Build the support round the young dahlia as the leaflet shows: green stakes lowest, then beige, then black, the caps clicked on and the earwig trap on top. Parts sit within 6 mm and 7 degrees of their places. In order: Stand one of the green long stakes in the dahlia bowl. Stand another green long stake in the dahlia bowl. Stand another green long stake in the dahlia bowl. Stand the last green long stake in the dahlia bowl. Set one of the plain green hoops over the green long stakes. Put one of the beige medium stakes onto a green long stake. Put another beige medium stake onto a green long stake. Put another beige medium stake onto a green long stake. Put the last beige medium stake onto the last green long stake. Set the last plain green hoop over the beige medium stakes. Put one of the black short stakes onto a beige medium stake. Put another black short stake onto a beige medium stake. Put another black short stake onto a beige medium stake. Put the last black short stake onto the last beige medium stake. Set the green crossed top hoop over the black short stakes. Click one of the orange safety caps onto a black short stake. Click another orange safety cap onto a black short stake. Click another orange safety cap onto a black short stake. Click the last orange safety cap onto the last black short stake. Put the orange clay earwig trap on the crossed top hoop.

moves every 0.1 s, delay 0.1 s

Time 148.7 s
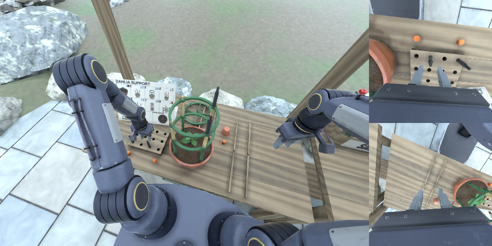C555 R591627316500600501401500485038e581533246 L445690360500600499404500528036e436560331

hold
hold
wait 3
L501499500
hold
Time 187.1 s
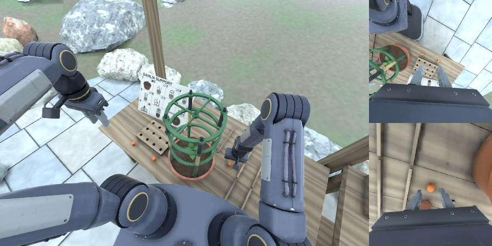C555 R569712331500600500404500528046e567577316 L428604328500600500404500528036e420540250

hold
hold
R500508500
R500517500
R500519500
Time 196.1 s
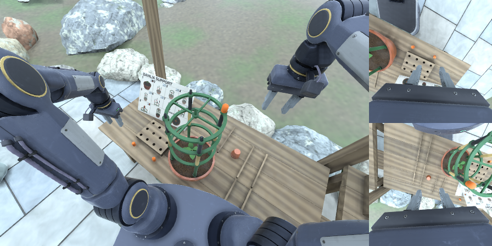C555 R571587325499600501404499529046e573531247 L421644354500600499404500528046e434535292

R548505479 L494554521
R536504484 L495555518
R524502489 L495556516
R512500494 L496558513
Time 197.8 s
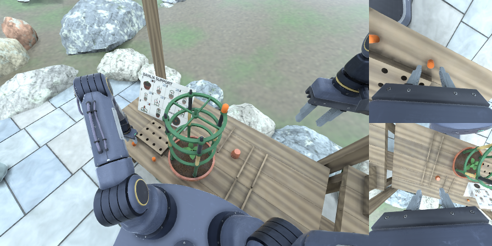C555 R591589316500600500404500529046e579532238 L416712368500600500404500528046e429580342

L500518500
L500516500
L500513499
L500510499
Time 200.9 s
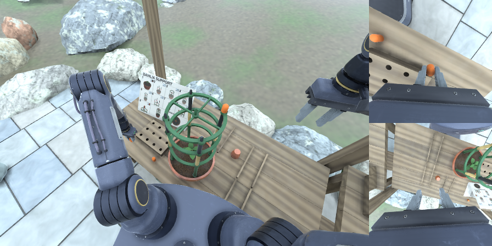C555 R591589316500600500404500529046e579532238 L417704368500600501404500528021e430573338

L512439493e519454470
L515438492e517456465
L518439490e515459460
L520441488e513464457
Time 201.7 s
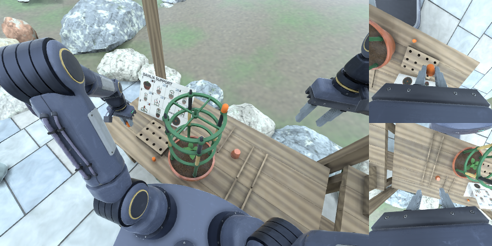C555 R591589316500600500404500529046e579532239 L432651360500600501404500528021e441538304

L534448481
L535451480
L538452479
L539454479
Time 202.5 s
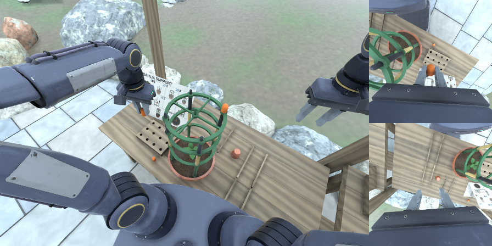C555 R591589316500600500404500529046e579532239 L464608343500600501404500528020e427535275

L538458480
L534465481
L525481485
L515498491
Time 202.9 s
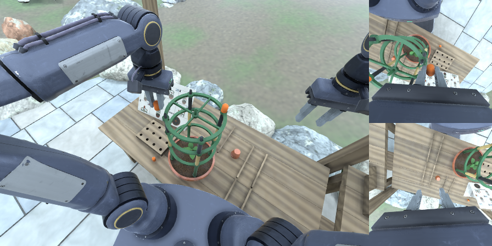C555 R591589316500600500404500529046e579532239 L480590334500600501404500528020e427534276

L507508496
L502512499
L500508499
hold
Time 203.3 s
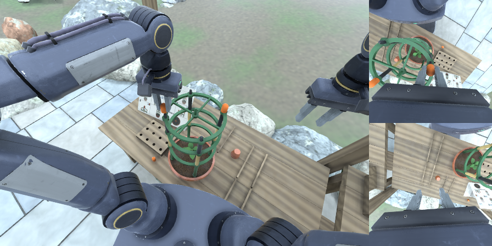C555 R591589316500600500404500529046e579532239 L484592332500600500404500528020e428534277

hold
L499500499
L499502499
L500504498
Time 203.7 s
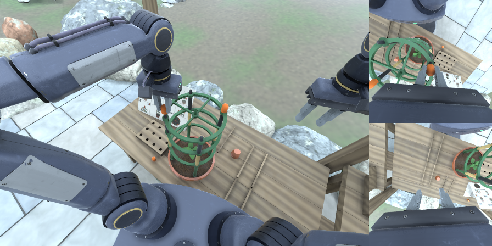C555 R591589316500600500404500529046e579532239 L484593332500600500404500528020e428534277

L500505498
L500505499
L500504499
L499504499
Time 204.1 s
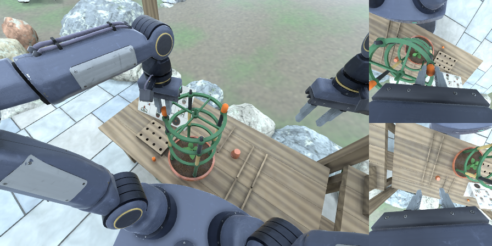C555 R591589316500600500404500529046e579532239 L484596332500600500404500528020e428534277

L499504499
L500504499
L500504499
L499504499
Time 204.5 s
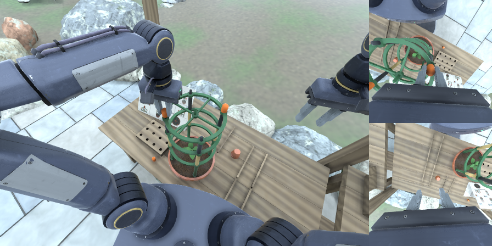C555 R591589316500600500404500529046e579532239 L484598332500600500404500528020e428534277

L499504499
L500504499
L500505499
L499505498
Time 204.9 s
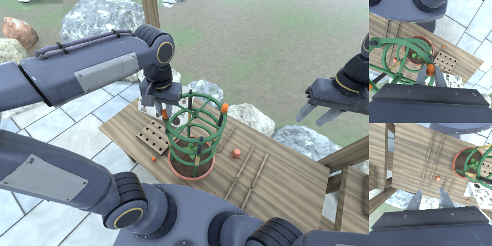C555 R591589316500600500404500529046e579532239 L484600332500600500404500528020e429534277

L499503498
hold
L500503499
hold
hold
L499501499
L499500499500500500525
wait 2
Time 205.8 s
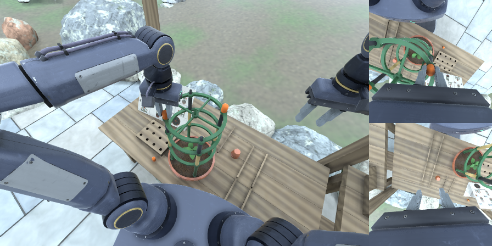C555 R591589316500600500404500529046e579532239 L484600332500600500404500528020e428534277

hold
hold
hold
hold
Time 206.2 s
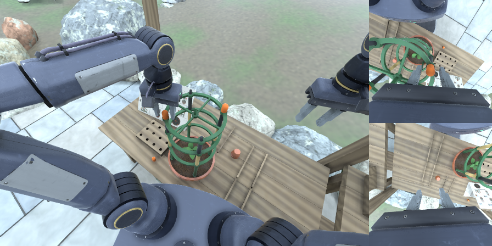C555 R591589316500600500404500529046e579532239 L484600332500600500404500528045e428534277

hold
L500486499
L498473499
L491468501
L482469504
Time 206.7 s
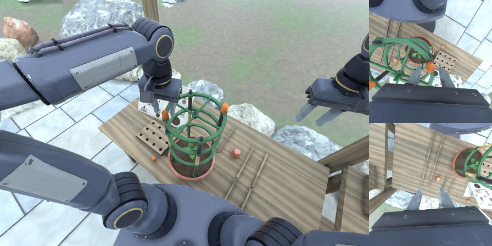C555 R591589316500600500404500529046e579532239 L484595332500600500404500528045e428534276

L468481509
L457497512
L458514512
L466529509
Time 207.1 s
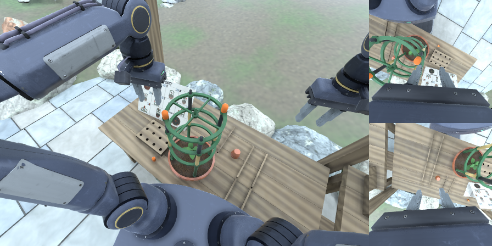C555 R591589316500600500404500529046e579532239 L471586336500600500404500528045e424535273

L475543507
L481553505
L486557504
L489559503
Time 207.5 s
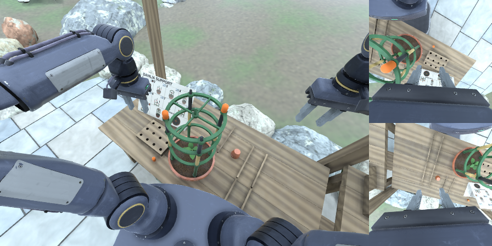C555 R591589316500600500404500529046e579532239 L459604340500600500404500528045e423536271

L492560501
L494558501
L495559501
L496558501
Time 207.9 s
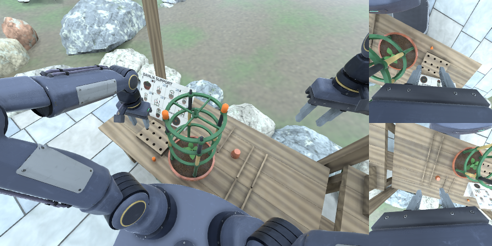C555 R591589316500600501404500529046e579532239 L455631341500600500404500528045e430534278

L497558500e533502546
L498559500
L498559500
L498560500
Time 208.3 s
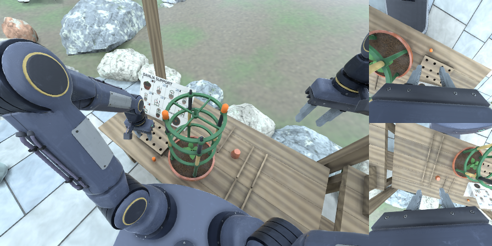C555 R591589316500600501404500529046e579532239 L453658342500600500404500528045e444535298

L499559500
L499558500
L499559500
L500557500
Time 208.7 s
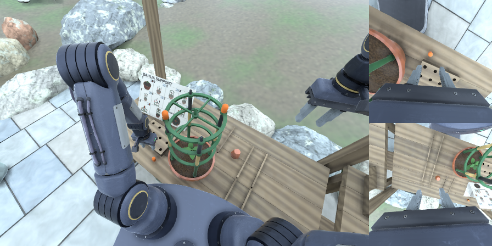C555 R591589316500600501404500529046e579532238 L453681342500600500404500528045e451550325

L500550499
L500540499
L501527499
L500517499
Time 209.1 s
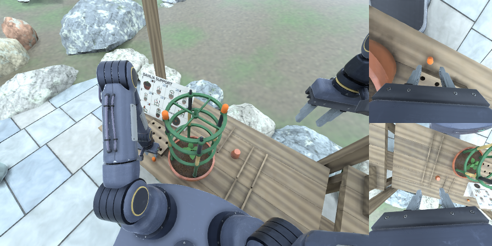C555 R591589316500600501404500529046e579532238 L452707342500600500404500528045e453570342

L500507500
hold
hold
hold
L500509499
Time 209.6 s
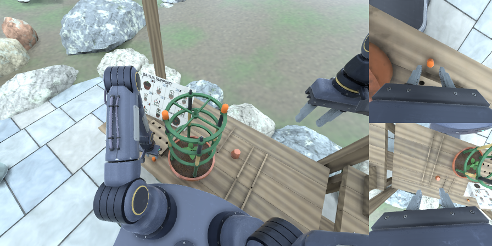C555 R591589316500600500404500529046e579532238 L453712342500600500404500528045e453575345

L501517498
L501518498
L500516498
L500513499
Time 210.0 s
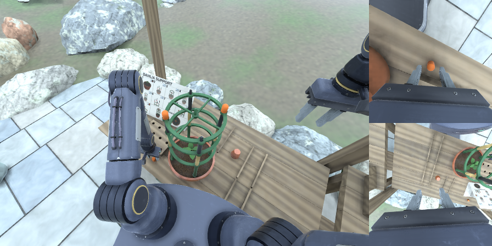C555 R591589316500600500404500529046e579532238 L453718342500600500404500528045e454581347

L500510499
L500506499
hold
hold
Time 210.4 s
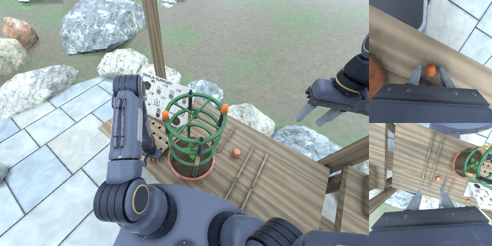C555 R591589316500600500404500529046e579532238 L453723341500600500404500528045e454586349

L500499499500500500460
L500499499500500500460
L499499499500500500460
hold
L500500500500500500460
L500500500500500500471
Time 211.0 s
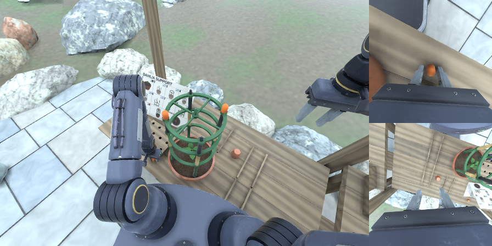C555 R591589316500600500404500529046e579532238 L453723341500600500404500528028e454586349

hold
hold
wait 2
L500487499
L500471499
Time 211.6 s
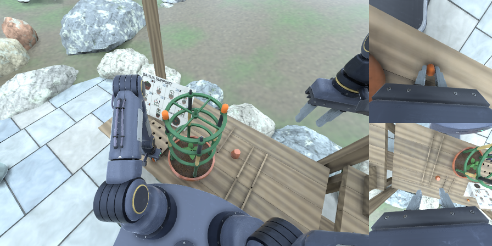C555 R591589316500600500404500529046e579532238 L453722341500600500404500528020e454586349

L500455499
L500445500
L501441500
L502439499
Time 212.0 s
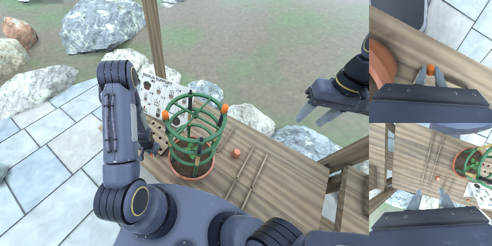C555 R591589316500600500404500529046e579532238 L453701342500600500404500528020e453568341

L502440499
L502438500
L503439500
L504439501
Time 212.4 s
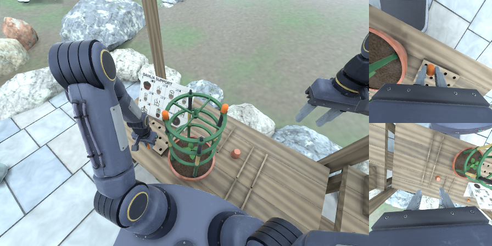C555 R591589316500600500404500529046e579532238 L454675342500600501404500528020e451544318

L505439502
L506438502
L507440502
L508439503
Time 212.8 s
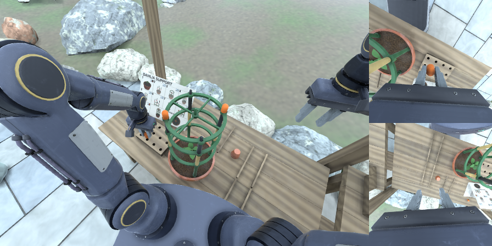C555 R591589316500600500404500529046e579532239 L457648343500600501404500528020e442533293

L510439504
L512439504
L514441505
L517442506
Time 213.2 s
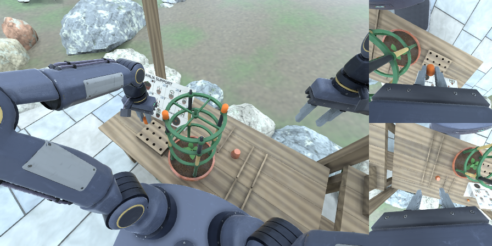C555 R591589316500600500404500529046e579532239 L461622345500600500404500528020e431533279

L523443508
L528446509
L536452512
L543460515
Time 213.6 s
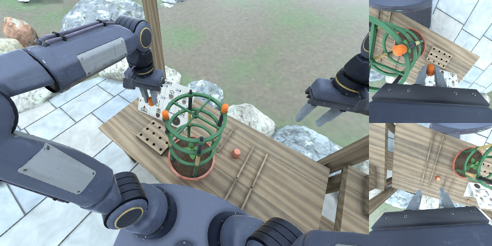C555 R591589316500600500404500529046e579532239 L472598349500600500404500528020e432533280

L550468518
L553476519
L553484519
L548494517
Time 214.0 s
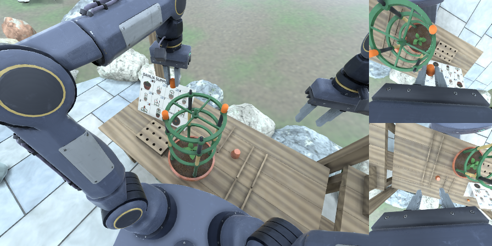C555 R591589316500600500404500529046e579532239 L493585356500600500404500528020e448532290

L535508511
L519520506
L506521502
L501516500
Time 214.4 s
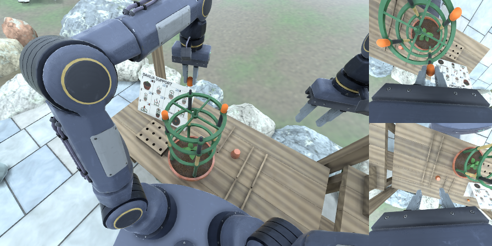C555 R591589316500600501404500529046e579532238 L506590361500600500404500528020e460533297

L500507499
hold
L499500499
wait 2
L499501499
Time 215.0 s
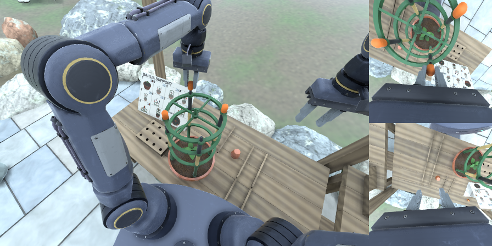C555 R591589316500600500404500529046e579532238 L506593361500600500404500528020e460533297

L500504499
L500505499
L499505499
L499504499
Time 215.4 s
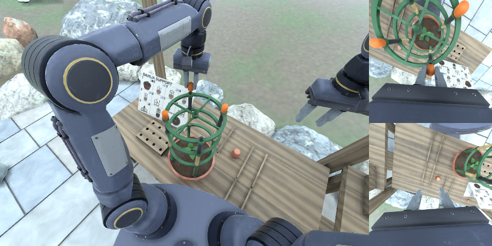C555 R591589316500600500404500529046e579532238 L506595361500600500404500528020e460533298

L499504499
L499504499
L499504499
L499504499
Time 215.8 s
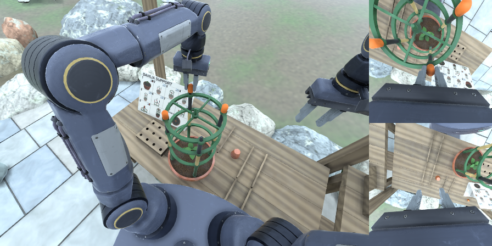C555 R591589316500600500404500529046e579532238 L506597361500600500404500528020e460533298

L499504499
L499504499e504500499
L500504499
L500504499
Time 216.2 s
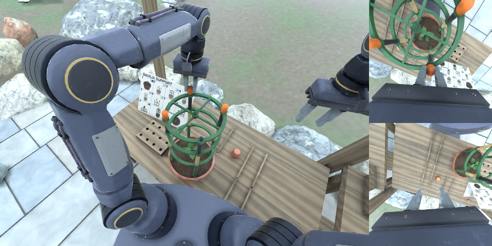C555 R591589316500600500404500529046e579532238 L506599361500600500404500528020e461533297

L499504499
L499504499
hold
hold
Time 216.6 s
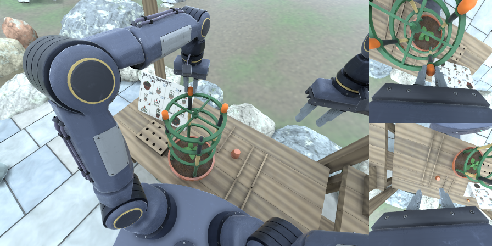C555 R591589316500600501404500529046e579532239 L506600361500600500404500528020e461533298

L499502499
L499500499500500500525
hold
hold
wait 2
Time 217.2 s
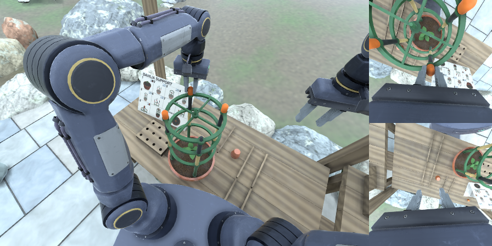C555 R591589316500600500404500529046e579532239 L506600361500600500404500528020e461533298

L499499499
hold
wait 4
L498499499
hold
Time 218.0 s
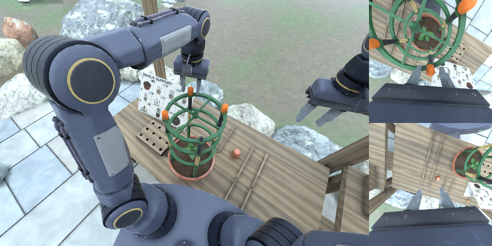C555 R591589316500600500404500529046e579532238 L506600361500600500404500528045e461533297

hold
L499500499
hold
R501499499 L499498499
R508498498 L499487499
R517499496 L499476498
